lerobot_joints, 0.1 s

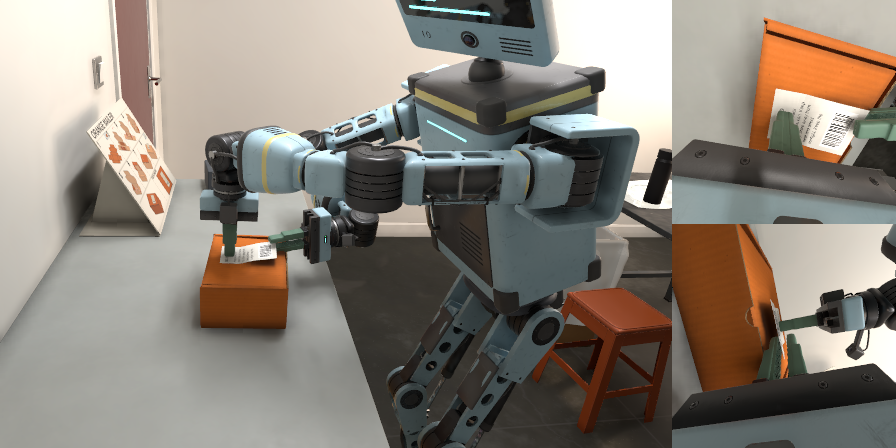R joints 83 23 -110 119 150 95 -167, 478 -35 107, 99 15 -7, 7 2 100, 10. L joints 104 -4 -92 50 88 -87 -47, 572 -29 101, 0 0 -100, -98 19 0, 0. Torso joints 471. Base. Camera 689 964 594, -30 -87 -39, -95 29 8
{"right_j1.pos": 82.9, "right_j2.pos": 23.3, "right_j3.pos": -110.3, "right_j4.pos": 119.1, "right_j5.pos": 149.8, "right_j6.pos": 94.6, "right_j7.pos": -166.9, "right_grip.pos": 9, "left_j1.pos": 104.3, "left_j2.pos": -3.9, "left_j3.pos": -91.9, "left_j4.pos": 49.9, "left_j5.pos": 88.3, "left_j6.pos": -86.6, "left_j7.pos": -46.9, "left_grip.pos": 0, "t1.pos": 471.1, "forward.pos": 0.0, "left.pos": 0.0, "turn_left.pos": 0.0}

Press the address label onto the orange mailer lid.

{"right_j1.pos": 83.2, "right_j2.pos": 23.4, "right_j3.pos": -110.1, "right_j4.pos": 119.0, "right_j5.pos": 150.0, "right_j6.pos": 94.2, "right_j7.pos": -167.0, "right_grip.pos": 8, "left_j1.pos": 104.0, "left_j2.pos": -3.9, "left_j3.pos": -92.1, "left_j4.pos": 49.7, "left_j5.pos": 88.3, "left_j6.pos": -86.5, "left_j7.pos": -47.0, "left_grip.pos": 0, "t1.pos": 470.5, "forward.pos": 0.0, "left.pos": -0.1, "turn_left.pos": 0.0}
